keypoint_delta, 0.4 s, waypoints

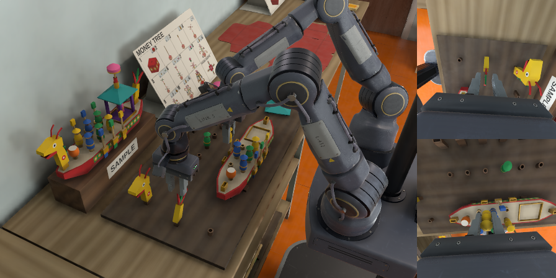R 62 809 963, 0 100 0, 45 0 89, 22. L -81 817 755, 0 100 0, -90 0 45, 25. Base. Camera 1746, 0 65 76, 100 0 0

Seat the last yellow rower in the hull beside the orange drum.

R508540465502501503498501495 L500500500 B500500500
